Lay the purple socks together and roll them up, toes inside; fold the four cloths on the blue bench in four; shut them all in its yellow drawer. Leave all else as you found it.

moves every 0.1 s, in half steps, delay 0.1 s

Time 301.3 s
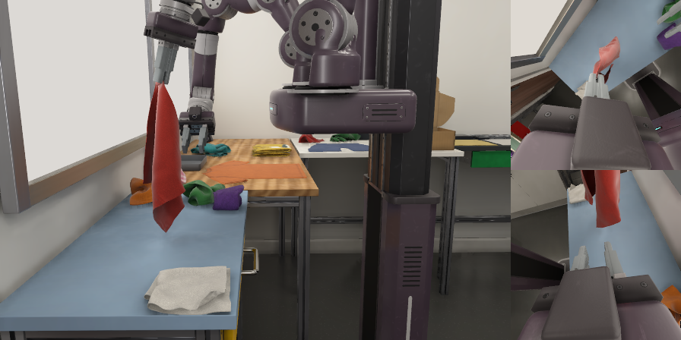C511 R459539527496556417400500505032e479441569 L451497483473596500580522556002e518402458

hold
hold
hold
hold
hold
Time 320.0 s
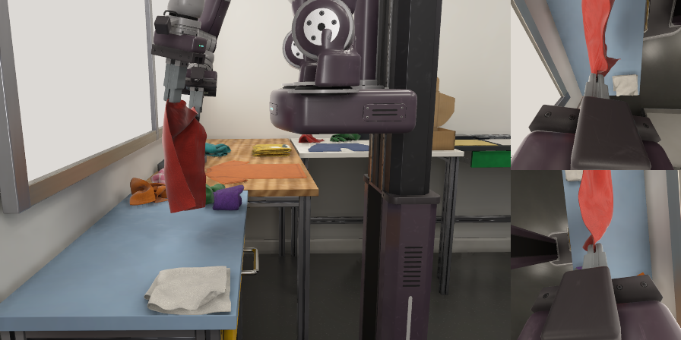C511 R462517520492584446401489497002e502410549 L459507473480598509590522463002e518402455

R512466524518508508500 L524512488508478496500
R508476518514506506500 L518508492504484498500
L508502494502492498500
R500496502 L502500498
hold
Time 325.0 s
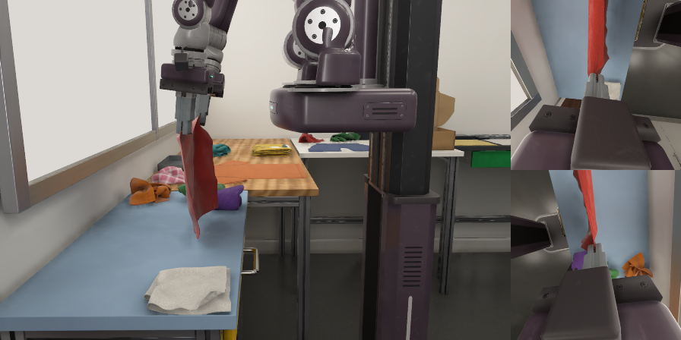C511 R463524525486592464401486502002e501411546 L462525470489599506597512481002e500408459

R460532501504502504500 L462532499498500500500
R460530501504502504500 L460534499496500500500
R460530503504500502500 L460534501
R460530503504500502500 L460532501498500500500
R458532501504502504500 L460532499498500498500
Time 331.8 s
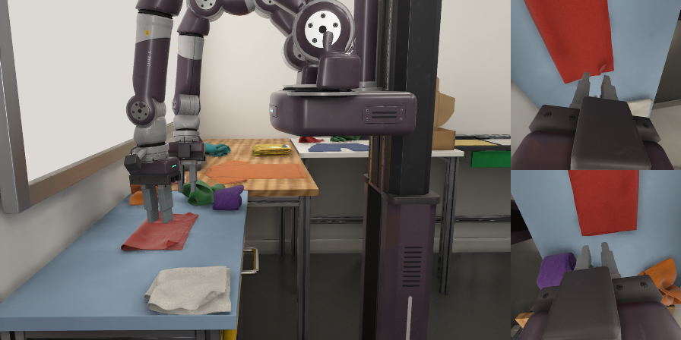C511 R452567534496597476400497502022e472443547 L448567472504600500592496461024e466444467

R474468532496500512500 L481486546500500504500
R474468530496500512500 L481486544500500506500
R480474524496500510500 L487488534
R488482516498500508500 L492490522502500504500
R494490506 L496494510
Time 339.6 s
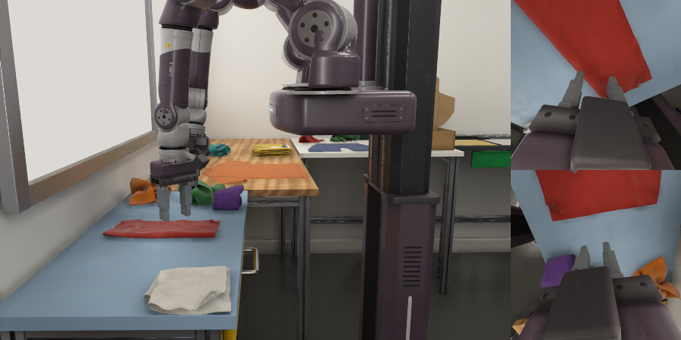C511 R456565528492597475400493502027e478442542 L455572489498600503580500560046e473447479

R533516461502500496500 L530498484502536500500
R531518464502500496500 L532502486502536500494
R531522466502500496500 L532508488502536500500
R530524468502500496500 L532512490502538500493
R531524468504500496500 L534514491502538500500
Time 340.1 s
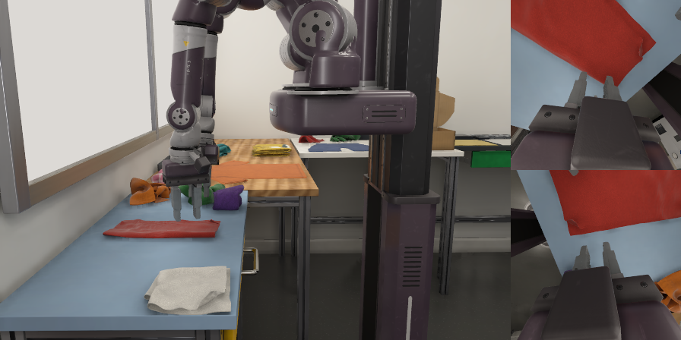C511 R464570518496597478400497503027e481447533 L463573486498600506596500529027e482449474

R532522468504500496500 L534514491502536500500
R530520468 L532512492502534500500
R524518476502500498500 L524510494502526502500
R516512484 L518506496502518500500
R508504492e512508496 L510502498502510500500e504504496
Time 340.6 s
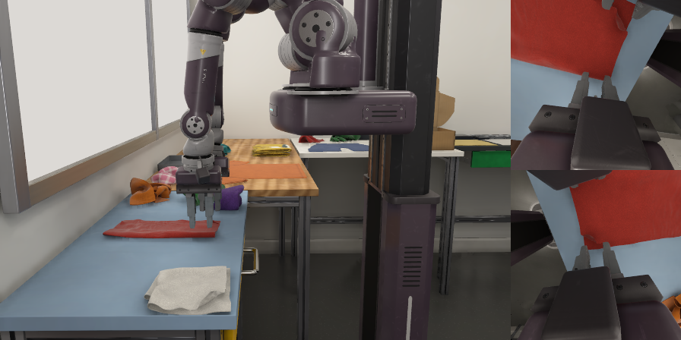C511 R472576510499598481400500503027e484452525 L470577483500600508600500499027e489453470

Re508502500 L504500500e496500500
Le496498502
hold
hold
R502504500 L502504502
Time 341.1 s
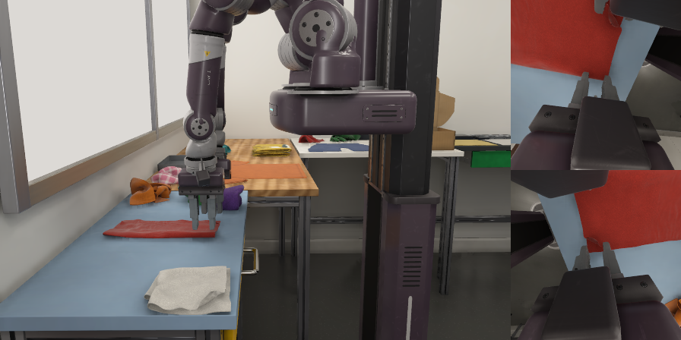C511 R472577509499598480400500503027e485452526 L471577483500600509600500497027e488453470

R502512500502502500500 L504510504
R502516500 L504516504
R502518500 L506518504
R502514500 L506516504
R502510500 L504510504
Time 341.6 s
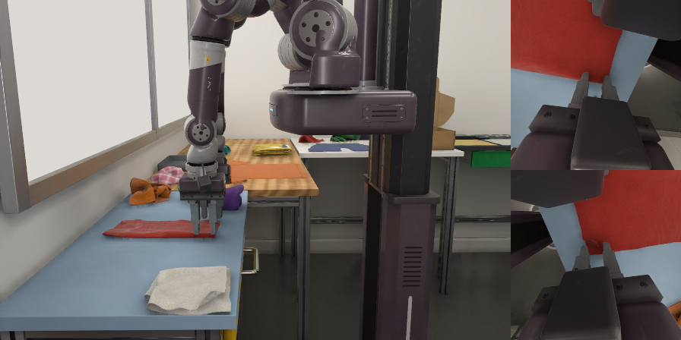C511 R472580509499598481400500504027e484456525 L471580484500600509600500497027e488456471

R502504502500500500500
L502500500
L500498500500500500500
hold
hold
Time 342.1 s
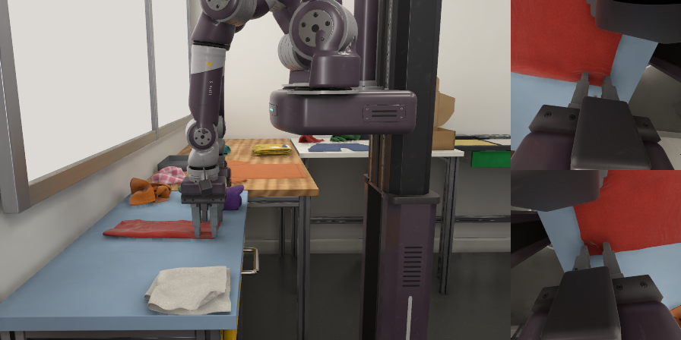C511 R472582509499598481400500504027e484457525 L471582485500600509600500497027e488458472

L502500500
R502500498 L502502500
R502504498 L502504500
hold
R502504500 L502504500
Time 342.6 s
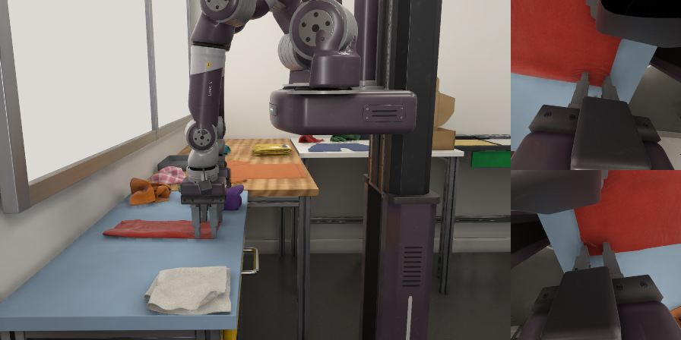C511 R472582509499598481400500504027e484457525 L472582485500600509600500497027e488458472

hold
R502502500 L502502500
hold
hold
hold
R502502500500500498494 L502502500500500500494
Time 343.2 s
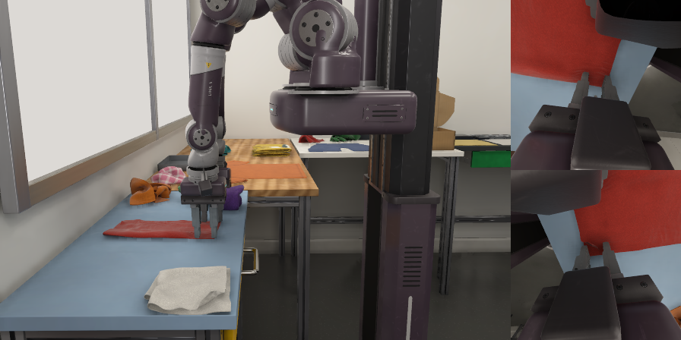C511 R472582509499598481400500504027e484457525 L472582485500600509600500497027e488458472

hold
R502502500500500500494 L502502500500500500494
hold
R504502502500500500494 L500502500500500500494
hold
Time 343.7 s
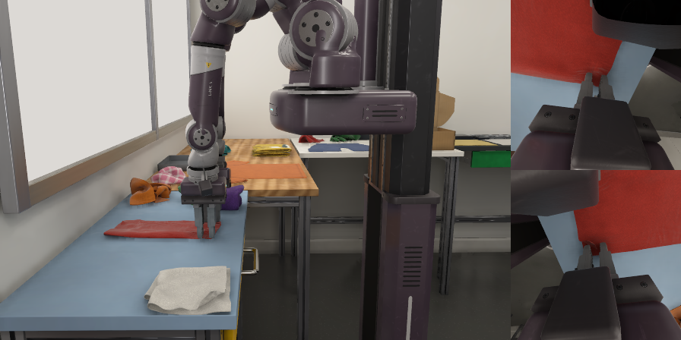C511 R472582509499598482400500504011e484457525 L472582485501600508600500496009e488458472

R504502500500500498497 L500502500500500500497
hold
R502504500500500500497 L502502500500500500497
hold
R502502500
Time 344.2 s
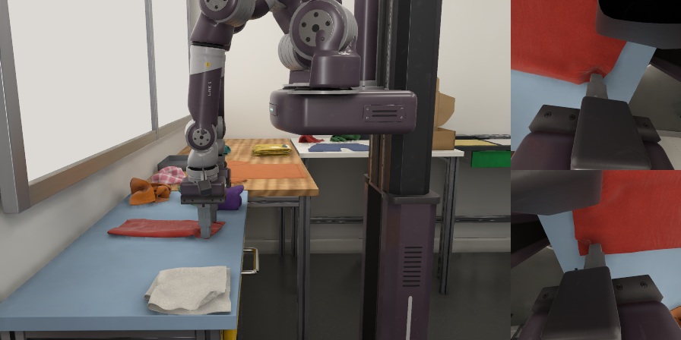C511 R472582509499598482400500504000e484457525 L472582485501600508600500496000e488458472

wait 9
R502504500
hold
R502502502
hold
hold
hold
hold
R502504500
hold
R502502500
L502504500
hold
L502502500
hold
hold
hold
hold
R502504500
hold
R502502500
hold
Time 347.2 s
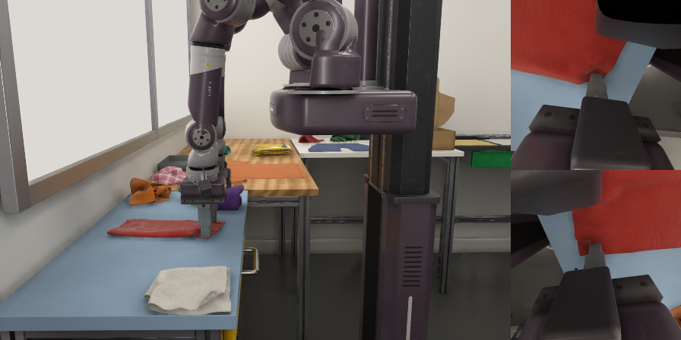C511 R472582509499598482400500504000e484457525 L472582485501600508600500496000e488458472

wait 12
R502504500
hold
R502502500
hold
hold
R500496500 L498496500
R496488500498500498500 L494488500
R490480500 L490478500500498502500
R490476502 L490474500
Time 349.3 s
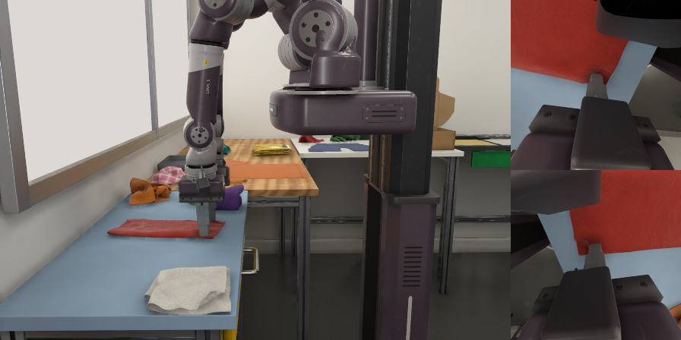C511 R470580509500598481400501504000e482455525 L470580485500600508600500497000e487456472

R492478500 L492478500
R496484500 L496486500
L498492500
hold
hold
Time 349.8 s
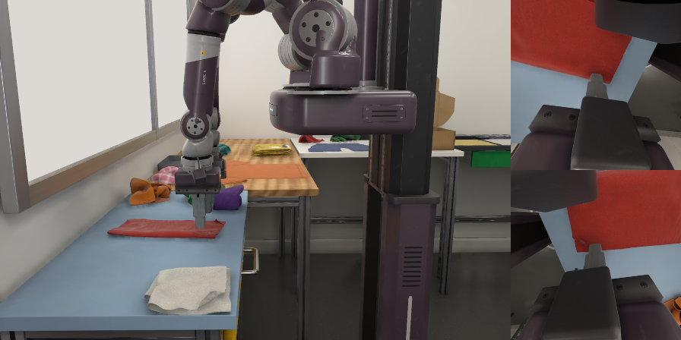C511 R469577509500598481400501504000e481452525 L468577485500600508600500497000e487453472

hold
L502498502502500500500
hold
L502498500500500500500
hold
hold
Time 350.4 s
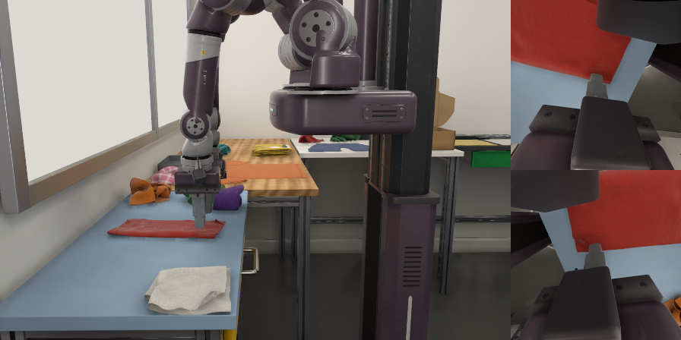C511 R469577509500598481400501504000e481452525 L468576485500600509600500497000e487453471

L502500500
Le490498502
Re502500500 Le482496508
hold
R504500500502500502534 L504500500500502502530e498500500
R510500498504502502500 L508500500504504502500e512502492
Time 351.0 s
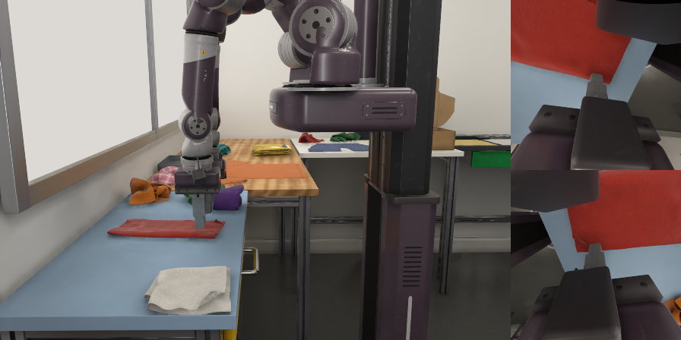C511 R469577509500598481400501504000e482452525 L468577485500600509600500497002e485452472

R518502496510504504500e504500494 L514502498506504504500e526506484
R522504494514506506500 L518504498508506506500
R524504492516508506500e518502482 L522504498510508506500e534510479
R524504492514508506500e508500482 L520506500510508506500e514506488
R520510496512506504500e504502480 L512512498506506504500e500510494
